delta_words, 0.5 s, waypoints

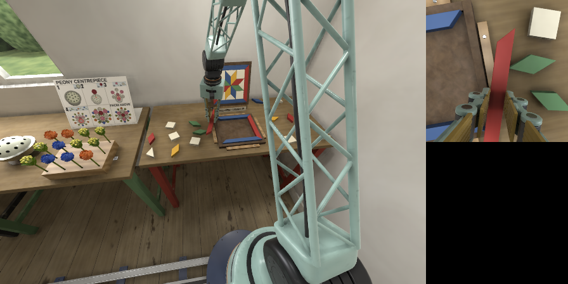R -6 571 714, -2 100 2, -98 -2 18, 26. Base. Camera 652, 0 75 67, 100 0 0

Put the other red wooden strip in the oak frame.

R right 57 down 13 near 38 tipnear 1 ccw 18 tipright 1 close 26 B500500500
